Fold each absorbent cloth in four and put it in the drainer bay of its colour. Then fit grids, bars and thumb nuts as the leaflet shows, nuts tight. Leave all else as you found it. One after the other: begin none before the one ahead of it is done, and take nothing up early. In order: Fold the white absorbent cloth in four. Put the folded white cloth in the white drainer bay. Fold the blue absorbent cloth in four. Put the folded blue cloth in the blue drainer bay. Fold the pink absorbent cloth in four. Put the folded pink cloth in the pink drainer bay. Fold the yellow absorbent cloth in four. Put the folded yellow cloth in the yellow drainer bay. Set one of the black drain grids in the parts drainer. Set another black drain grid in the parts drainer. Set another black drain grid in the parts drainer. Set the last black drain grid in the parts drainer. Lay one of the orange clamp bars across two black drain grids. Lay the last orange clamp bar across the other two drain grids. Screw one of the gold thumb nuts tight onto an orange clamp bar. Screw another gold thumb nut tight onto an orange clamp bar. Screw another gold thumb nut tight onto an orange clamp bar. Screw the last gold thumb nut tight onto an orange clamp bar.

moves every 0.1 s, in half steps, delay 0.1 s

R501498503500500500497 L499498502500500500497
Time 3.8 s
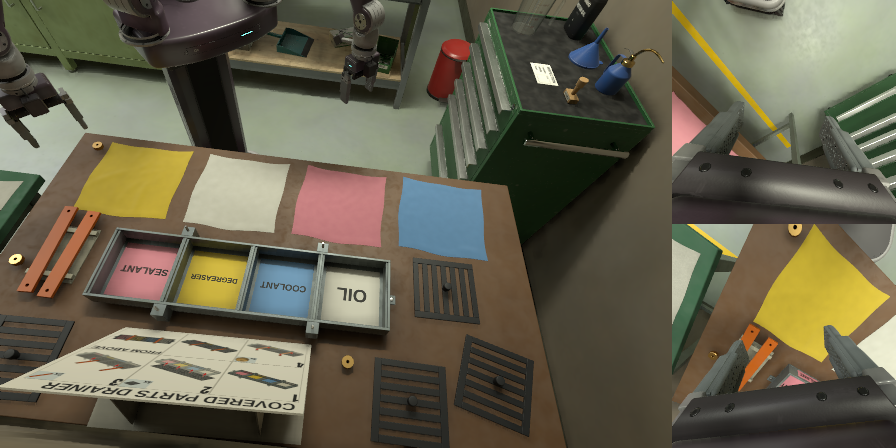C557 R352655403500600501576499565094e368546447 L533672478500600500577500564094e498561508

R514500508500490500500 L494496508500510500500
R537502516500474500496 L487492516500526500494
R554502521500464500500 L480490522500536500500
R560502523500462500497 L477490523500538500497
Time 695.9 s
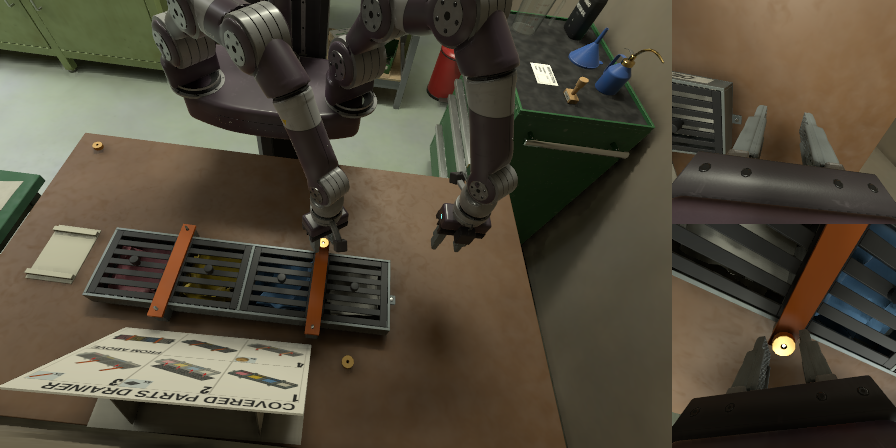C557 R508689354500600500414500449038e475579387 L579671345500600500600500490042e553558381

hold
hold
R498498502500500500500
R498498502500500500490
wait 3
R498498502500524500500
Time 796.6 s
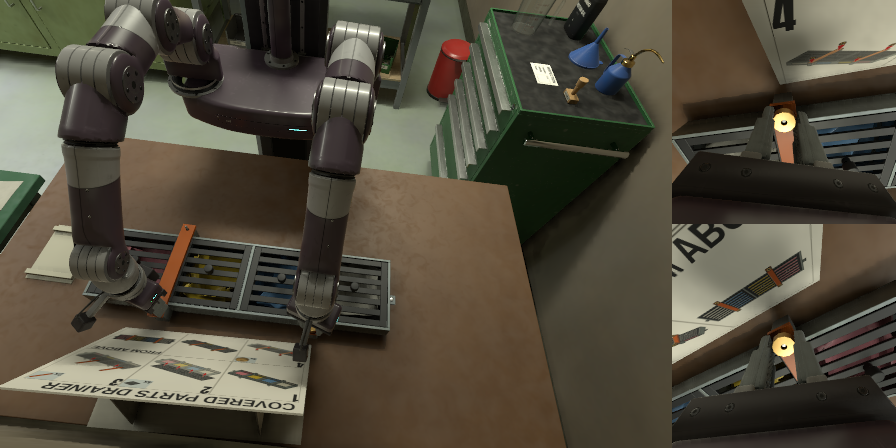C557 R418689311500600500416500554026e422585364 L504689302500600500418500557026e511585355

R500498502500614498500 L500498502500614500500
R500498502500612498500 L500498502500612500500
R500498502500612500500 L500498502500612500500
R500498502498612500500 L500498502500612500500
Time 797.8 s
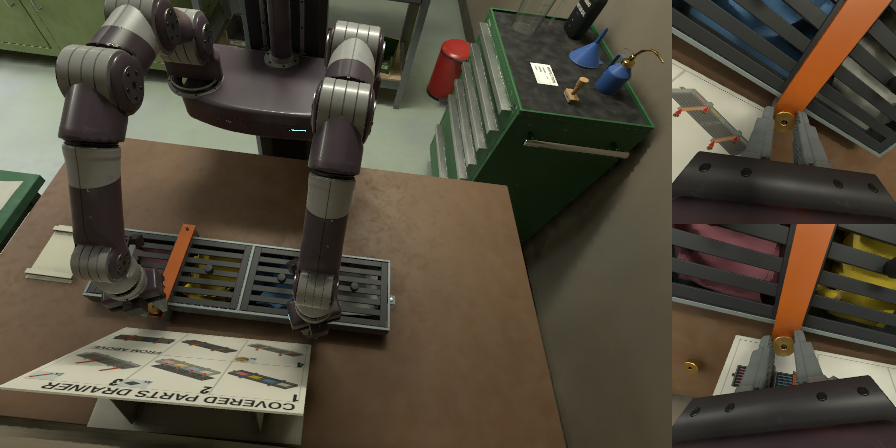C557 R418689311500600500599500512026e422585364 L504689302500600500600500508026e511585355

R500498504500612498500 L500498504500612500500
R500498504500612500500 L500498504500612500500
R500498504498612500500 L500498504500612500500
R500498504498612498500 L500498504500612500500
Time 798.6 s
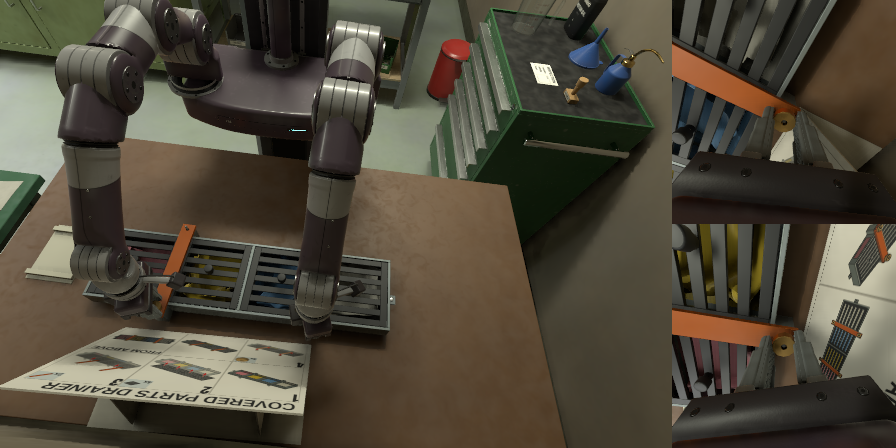C557 R418689311500600500506500400026e422585364 L504689302500600500502500400026e511585355

R500498504500614500500 L502498502500614500500
R500498504498612500500 L502498502500612500500
R500498504498612500500 L502498502498612500500
R500498502500612500500 L502498502498610500500
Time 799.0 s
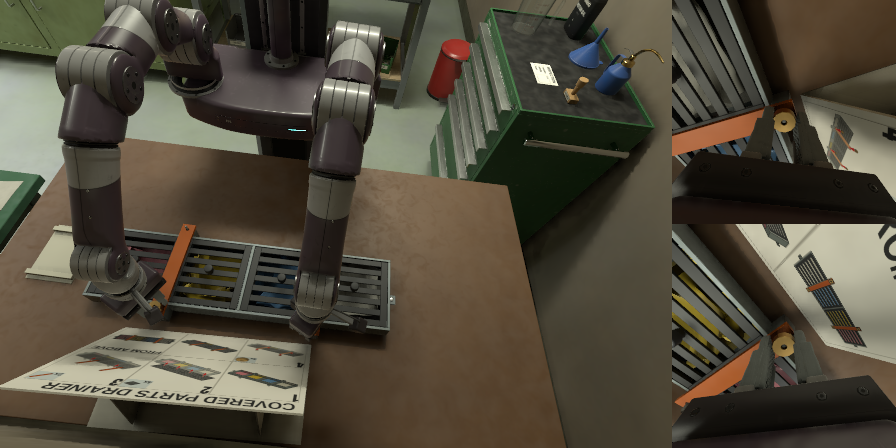C557 R418689311500600500431500428026e422585364 L504689302500600501428500431026e511586355

R500498502500604500500 L502498502498604500500
R500498502500566500500 L500498502498568500500
R500498502498524500500
L500498502500504500500
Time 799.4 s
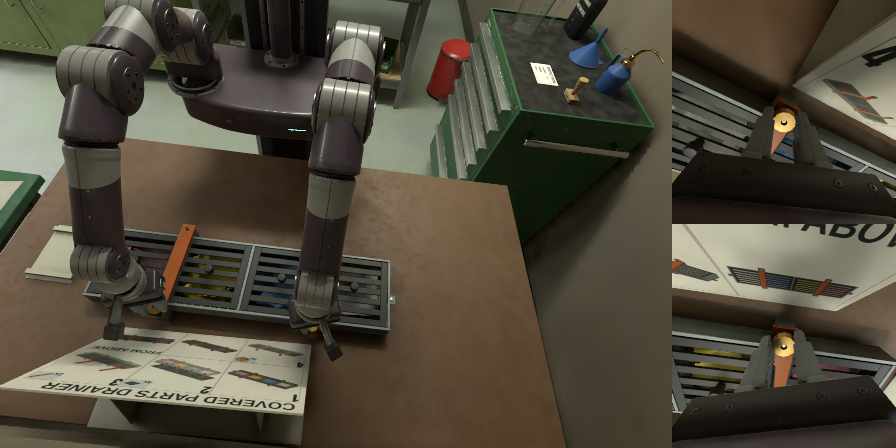C557 R418689311500600501402500480026e422585364 L504689302500600500401500483026e511585355

R500498502500500500500
hold
hold
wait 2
R500498502500500500514 L500498502500500500515
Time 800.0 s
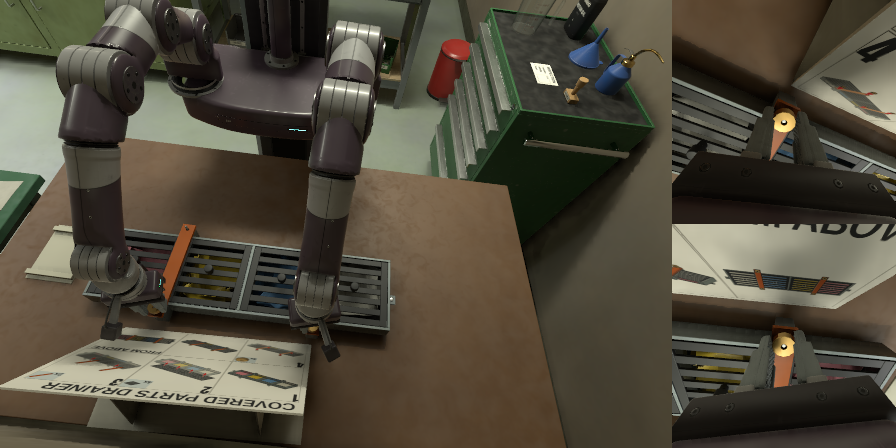C557 R418689311500600500402500480026e422585364 L504689302500600500401500484026e511586355

R500498502500500500511 L500498502500500500511
hold
hold
R500498504500492500500 L500498502500492500500
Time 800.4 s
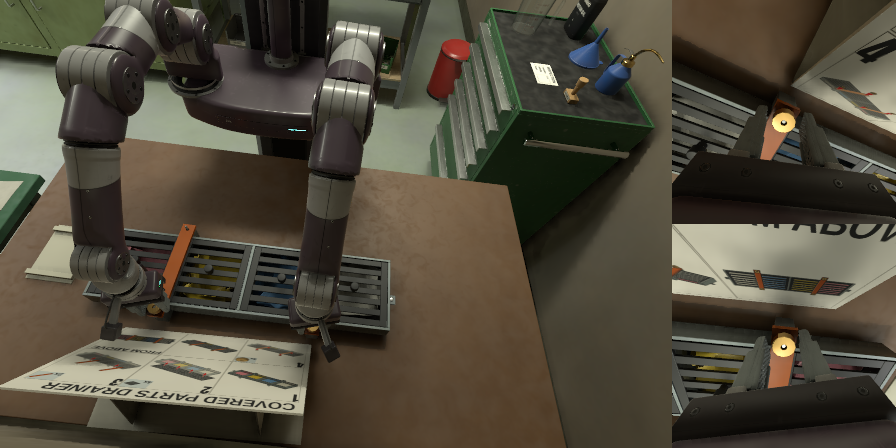C557 R418689311500600500402500480037e422585364 L504689302500600500401500484041e511586355

R500498504500456500500 L500498502500454500500
R500498502500414500500 L500498502500414500500
R500498502500392500500 L500498502500392500500
R500498502500386500500 L502498502500388500500
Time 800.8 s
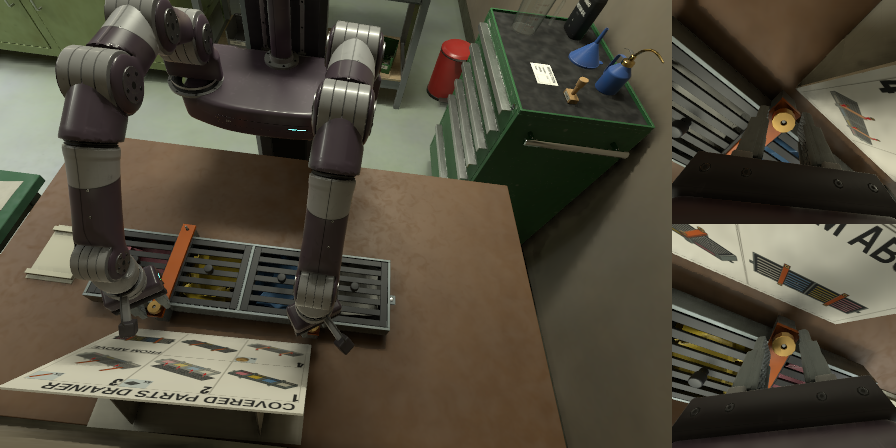C557 R418689311500600500425500434037e422585364 L504689302500600500422500437037e511586355

R500498502500388500500 L502498504500388500500
R500498502500388500500 L500498504500388500500
R500498502500388500500 L500498502500386500500
R500498502500388500500 L500498502500386500500
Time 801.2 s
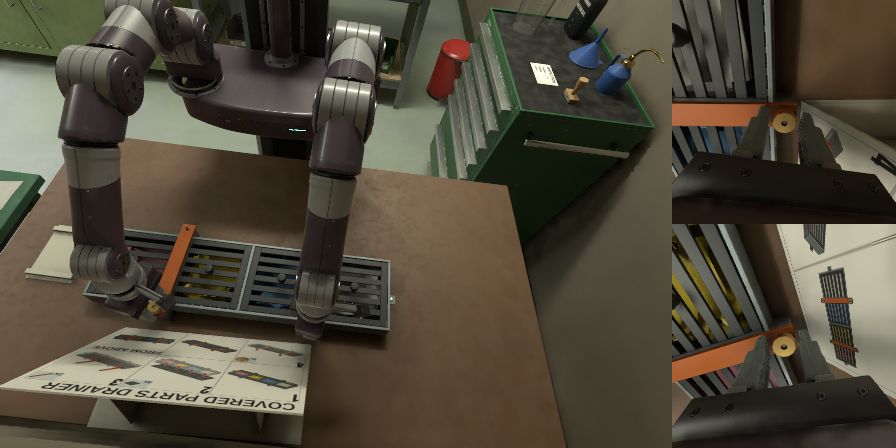C557 R418689311500600500496500400037e422585364 L504689302500600500493500400037e511585355

R500498502500388502500 L500498502500388500500
R500498504500386502500 L500498502500388500500
R502498504500386500500 L500498502500388500500
R500498502500388500500 L500498502500388500500
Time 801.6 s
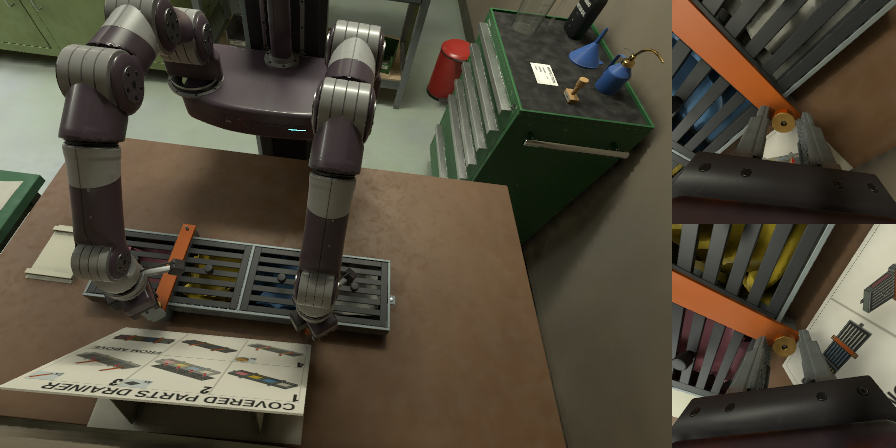C557 R418689312500600500570500429037e422585364 L504689302500600499568500426037e511585355

R500498502500388500500 L500498502502386500500
R500498502500388502500 L500498502502388500500
R500498502500386502500 L500498504500386500500
R500498502500388502500 L500498504498388500500
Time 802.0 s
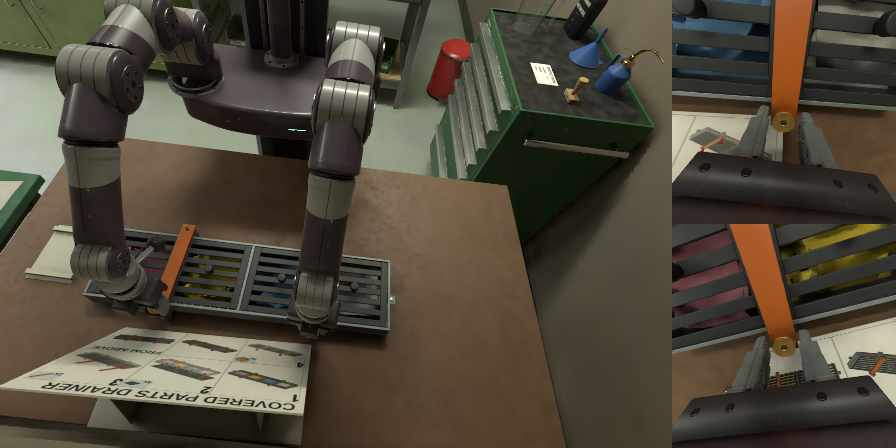C557 R418689311500600500600500503037e422585364 L504689302500600500600500500037e511586355

R500498502502388502500 L500498502500388500500
R500498502502386502500 L500498502500386500500
R500498502500388500500 L500498502500388500500
R500498502500388500500 L500498502500388500500
